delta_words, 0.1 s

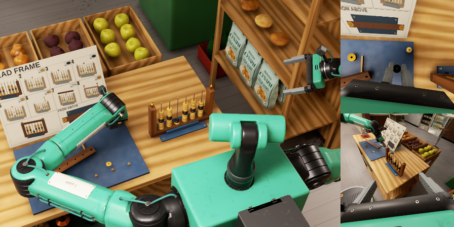R 425 1229 1244, -84 50 22, 11 -25 96, 110. L -194 1489 1244, -11 91 39, 96 0 28, 19. Base. Camera 1588, 2 75 66, 100 -2 0

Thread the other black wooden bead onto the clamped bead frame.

R right 0 tipaway 0 L right 17 up 47 away 21 cw 3 close 3
